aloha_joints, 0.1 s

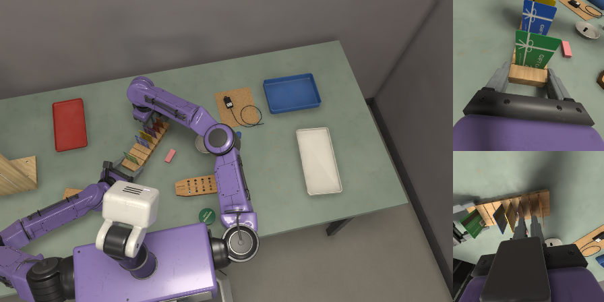R joints 98 8 70 56 -44 -95 23, 613 -43 111, 0 0 -100, 77 -64 0, 13. L joints 46 55 97 121 -7 38 51, 492 57 24, 67 -55 -50, -64 -77 0, 70. Torso joints 705. Base. Camera -140 -144 1438, 40 -10 -91, -20 -98 2
[0.808, 0.952, 1.698, 2.111, -0.119, 0.665, 0.896, 0.74, 1.716, 0.136, 1.226, 0.981, -0.770, -1.656, 0.409, 0.14, 0.705, 0.000, 0.000, 0.000]

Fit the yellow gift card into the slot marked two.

[0.809, 0.952, 1.697, 2.109, -0.117, 0.663, 0.896, 0.62, 1.766, 0.142, 1.208, 1.110, -0.756, -1.633, 0.505, 0.14, 0.705, 0.000, 0.000, 0.000]
